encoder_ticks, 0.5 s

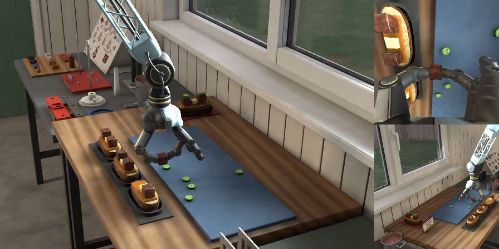R joints -3 48 -11 103 17 30 -15, 730 -64 66, 3 0 -100, 100 -8 3, 23, tips 0 -26 157, 30 105 171, 0 20 160, -30 107 171. Torso joints 574. Base. Camera 126 -1288 800, 44 79 -42, 87 -49 0
2016,2594,1922,3214,2243,2384,1878,23,0,-26,157,30,105,171,0,20,160,-30,107,171,574,0,0,2048

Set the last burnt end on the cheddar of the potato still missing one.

2098,2527,1944,3359,2234,2308,1801,8,0,-23,157,30,100,173,0,16,158,-30,103,172,574,0,0,2048
